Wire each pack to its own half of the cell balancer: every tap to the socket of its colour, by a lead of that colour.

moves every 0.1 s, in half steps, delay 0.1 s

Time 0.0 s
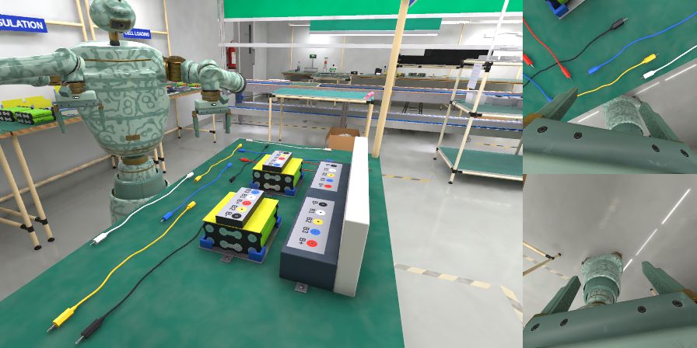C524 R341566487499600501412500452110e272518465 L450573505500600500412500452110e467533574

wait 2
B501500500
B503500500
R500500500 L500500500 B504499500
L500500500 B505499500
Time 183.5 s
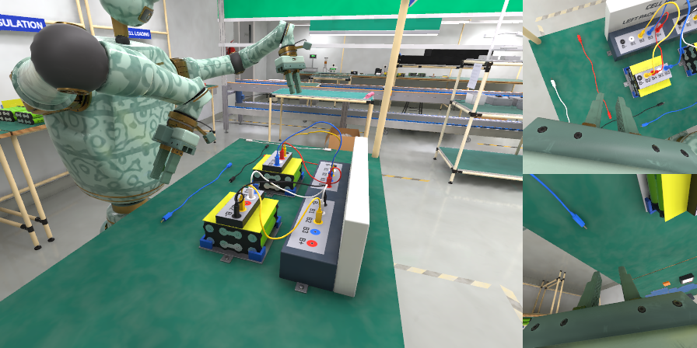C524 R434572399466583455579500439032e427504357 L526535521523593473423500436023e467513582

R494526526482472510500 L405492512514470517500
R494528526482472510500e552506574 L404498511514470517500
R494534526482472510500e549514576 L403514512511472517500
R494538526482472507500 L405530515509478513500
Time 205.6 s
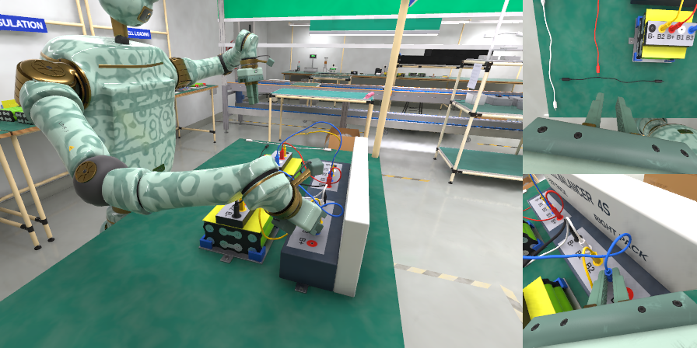C524 R526586376555569547565499424011e425555363 L488548528513599492449500414023e452515594

R497498500
R497496500
R499494498
hold
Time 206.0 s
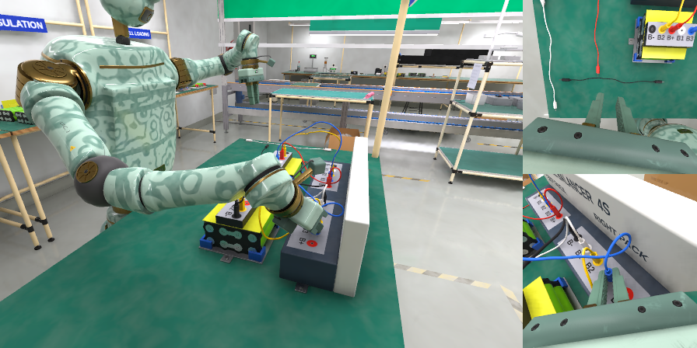C524 R526586376554571546565500424011e425554362 L489548527513599492449500414023e452515594

hold
R497494500500500500514
hold
hold
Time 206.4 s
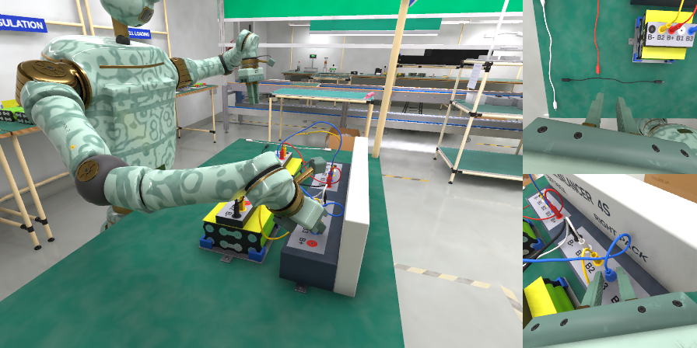C524 R526585376553571546566500425025e425554362 L489548527513599492449500414023e452515594

R500500500
hold
hold
hold
R488494489 L507522505500502500509
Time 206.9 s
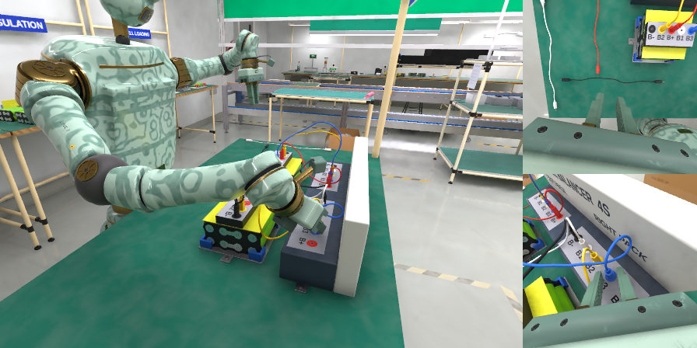C524 R526585376553571546566500424025e425553362 L489548527513599492449500414023e452515594

R479488476 L513548510500504500500
R482484460 L519568513501508502500
R486478446 L523578515505512506500
R475462440 L520566512511510517500
